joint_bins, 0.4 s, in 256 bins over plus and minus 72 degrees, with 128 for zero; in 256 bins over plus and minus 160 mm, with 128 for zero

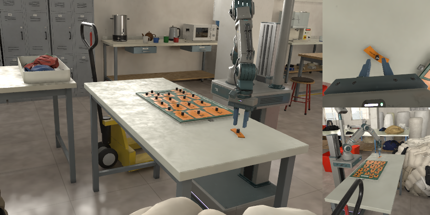R joints -44 44 12 96 -13 41 36, 395 425 868, 0 -1 -100, 44 -90 1, 32. Torso joints 536. Base. Camera 1276 1430 1329, -43 -85 -30, -90 44 4

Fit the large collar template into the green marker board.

128 130 128 128 127 126 127 74 128 128 128 128
